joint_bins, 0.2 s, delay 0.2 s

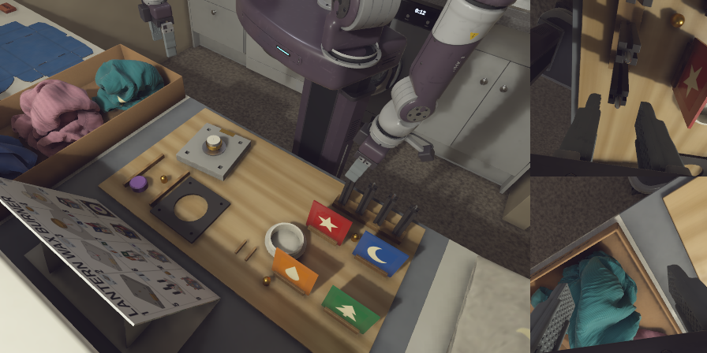R joints 21 25 21 127 -1 7 -21, 312 -288 206, 0 0 -100, 0 100 0, 94. L joints 77 17 48 122 -111 -6 -36, 122 350 161, 6 -18 -98, 94 34 0, 36. Torso joints 822. Base. Camera 595 617 720, -39 -50 -78, -83 56 6

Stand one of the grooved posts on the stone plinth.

128 128 128 128 128 128 128 255 127 127 146 111 133 128 124 99 128 128 128 128
